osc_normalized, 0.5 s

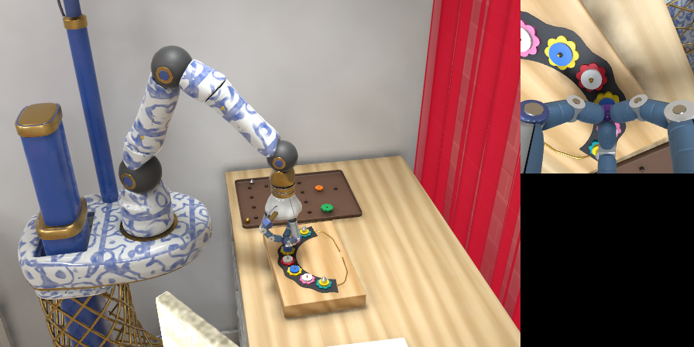R 416 -161 933, 1 1 -100, -45 89 0, 8, tips 0 -12 132, 11 6 133, -10 5 133. Base. Camera 245 -1366 1871, 8 85 -52, 99 -12 -4

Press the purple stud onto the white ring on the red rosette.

[0.023, -0.156, 0.000, 0.009, 0.002, -0.026, 1.00, 0.000, 0.000, 0.000, 0.000, 0.000, 0.000, 0.000, 0.000, 0.000, 0.000, 0.000, 0.000]
